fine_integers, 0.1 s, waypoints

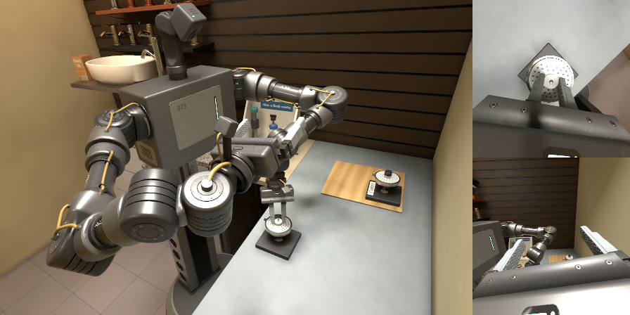R 554 -147 586, -20 97 17, 97 16 19, 110. L 413 60 110, 22 -22 -95, -71 -70 0, 26. Base. Camera 853 -527 803, -63 59 -50, 72 69 -9
55350,-14722,58583,-8478,-12706,-12794,11000,41281,5965,10954,27550,-11470,4379,2640,0,0,0

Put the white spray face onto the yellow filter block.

55389,-14768,58503,-8566,-12817,-12671,11000,41238,5967,10938,27639,-11313,4390,3640,0,0,-5
